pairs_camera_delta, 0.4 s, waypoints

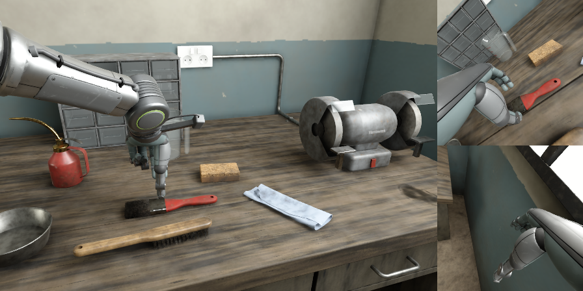R 990 35 350, -1 92 39, 47 -34 81, 114, tips 18 -13 147, 25 124 148, 5 125 149, -15 125 145, -33 123 122. L -135 82 707, -1 92 40, 21 39 -90, 67, tips 18 -13 148, 28 -97 149, 7 -98 149, -12 -48 79, -26 -47 71. Camera 435, 1 -92 -40

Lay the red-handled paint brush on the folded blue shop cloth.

R: position x=+0 y=+0 z=+0 rotation rx=+0.1 ry=+0.0 rz=+0.0 | L: position x=-12 y=+14 z=+5 rotation rx=-0.1 ry=-2.2 rz=-1.0 grip=+1 thumb thumb_x=+0 thumb_y=+0 thumb_z=+0 index index_x=+0 index_y=-1 index_z=+0 middle middle_x=+0 middle_y=-1 middle_z=+0 ring ring_x=+1 ring_y=+0 ring_z=-1 little little_x=+0 little_y=+1 little_z=+0
